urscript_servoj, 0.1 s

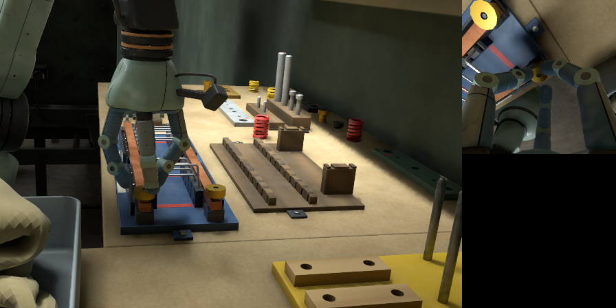R joints 67 9 93 14 73 87, 234 -410 68, 0 0 -100, -93 -38 0, 22, tips 0 -17 145, 20 -1 144, -11 18 144. Torso joints 21. Base. Camera 171 -1050 304, 25 92 -30, 97 -24 7
servoj([1.1706, 0.1622, 1.6172, 0.2359, 1.2699, 1.5228])
rq_move(215)
set_thumb([0.000, -0.017, 0.145])
set_index([0.020, -0.001, 0.144])
set_middle([-0.011, 0.018, 0.144])
set_torso([0.021])
set_base([0.000, 0.000, 0.0000])

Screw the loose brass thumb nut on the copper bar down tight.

servoj([1.1686, 0.1657, 1.6207, 0.2374, 1.2626, 1.2087])
rq_move(210)
set_thumb([0.000, -0.020, 0.146])
set_index([0.021, 0.006, 0.145])
set_middle([-0.016, 0.015, 0.145])
